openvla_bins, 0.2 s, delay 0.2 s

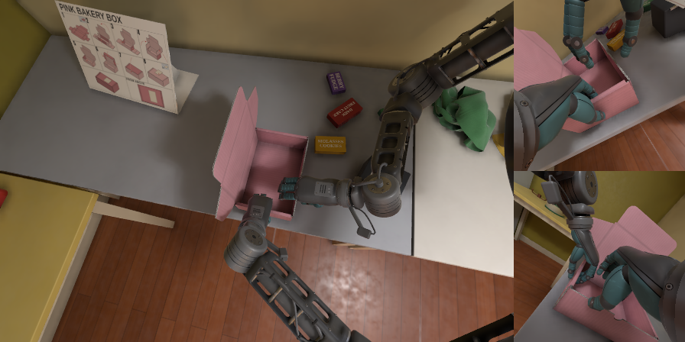R 102 76 649, -31 21 93, -92 -29 -25, 51, tips 15 14 124, 21 80 125, 4 79 125, -12 80 122. L 24 132 712, 8 32 94, -18 94 -30, 9, tips 15 -45 124, 22 -68 125, 4 -70 126, -13 -70 121. Base. Camera 1545, -9 -31 -95

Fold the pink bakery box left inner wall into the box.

127 134 129 128 128 128 136 128 128 128 128 128 128 128 128 128 128 128 128 128 128 128 128 128 128 1 128 128 128 128 128 128 128 128 128 128 128 128 128 128 128
